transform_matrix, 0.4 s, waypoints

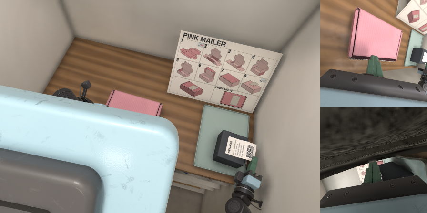R 319 -567 90, 88 -45 -13, -11 6 -99, 0. L 451 7 133, 22 -47 -85, -25 -87 42, 0. Base. Camera 117 -156 915, 44 -4 -90, 5 -100 6
right matrix: -0.452 -0.114 0.885 0.319 -0.892 0.060 -0.448 -0.567 -0.002 -0.992 -0.129 0.090; gripper: 0.000
left matrix: 0.944 -0.245 0.220 0.451 -0.116 -0.873 -0.474 0.007 0.308 0.422 -0.853 0.133; gripper: 0.000
base: 0.000 0.000 0.000

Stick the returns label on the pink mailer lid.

right matrix: -0.341 -0.121 0.932 0.351 -0.940 0.045 -0.338 -0.516 -0.001 -0.992 -0.129 0.140; gripper: 0.003
left matrix: 0.946 -0.245 0.213 0.451 -0.119 -0.873 -0.474 0.007 0.302 0.423 -0.854 0.132
